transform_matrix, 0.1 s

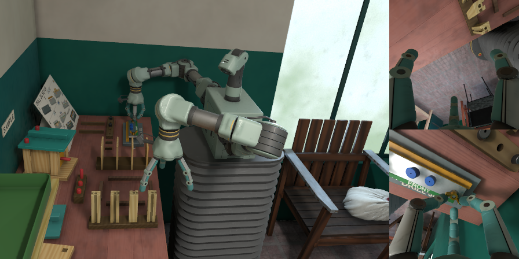R 387 -494 70, 0 0 -100, -8 -100 0, 25, tips 0 -22 147, 14 13 146, -18 10 147. L 340 419 288, 0 0 -100, 0 -100 0, 142, tips 0 82 147, 71 -41 147, -71 -41 147. Base. Camera 493 1381 946, -21 -87 -44, -98 18 10
right matrix: 0.997 -0.075 -0.001 0.387 -0.075 -0.997 0.001 -0.494 -0.001 -0.001 -1.000 0.070; gripper: 0.025; thumb: 0.000 -0.022 0.147; index: 0.014 0.013 0.146; middle: -0.018 0.010 0.147
left matrix: 1.000 0.000 -0.002 0.340 0.000 -1.000 0.000 0.419 -0.002 0.000 -1.000 0.288; gripper: 0.142; thumb: 0.000 0.082 0.147; index: 0.071 -0.041 0.147; middle: -0.071 -0.041 0.147
base: 0.000 0.000 0.000

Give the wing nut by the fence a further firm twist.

right matrix: 0.999 0.038 -0.002 0.386 0.038 -0.999 0.001 -0.495 -0.002 -0.001 -1.000 0.081; gripper: 0.021; thumb: 0.000 -0.021 0.147; index: 0.005 0.012 0.142
left matrix: 1.000 0.000 -0.003 0.339 0.000 -1.000 -0.001 0.419 -0.003 0.001 -1.000 0.289
